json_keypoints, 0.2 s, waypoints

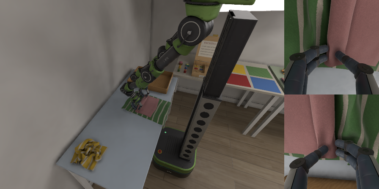R 424 -101 826, -16 1 -99, 99 -1 -16, 14, tips 0 -16 146, 12 16 146, -12 15 146. L 428 90 826, -14 -2 -99, -99 -1 14, 14, tips 0 16 146, 12 -15 147, -12 -15 147. Base. Camera 74 888 1760, 27 -70 -66, -93 -36 0
{"right": {"points": [443.2, -102.4, 944.4, 407.6, -100.7, 828.6, 441.2, -101.0, 823.3], "thumb": [0.0, -15.6, 145.7], "index": [11.5, 15.6, 146.4], "middle": [-11.5, 15.5, 146.4]}, "left": {"points": [444.8, 91.6, 944.4, 410.9, 89.5, 828.0, 444.7, 89.8, 823.2], "thumb": [0.0, 15.8, 146.1], "index": [11.5, -15.4, 146.6], "middle": [-11.5, -15.4, 146.9]}, "base": [0.0, 0.0, 0.000]}

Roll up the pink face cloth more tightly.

{"right": {"points": [440.4, -101.4, 945.5, 409.0, -100.5, 829.1, 432.2, -100.8, 825.2], "thumb": [0.0, -9.4, 145.8], "index": [11.5, 10.5, 146.5], "middle": [-11.5, 10.4, 146.5]}, "left": {"points": [443.0, 90.8, 944.9, 413.4, 89.1, 828.0, 436.2, 89.2, 824.5], "thumb": [0.0, 9.3, 146.0], "index": [11.5, -10.4, 146.6], "middle": [-11.5, -9.3, 146.9]}}
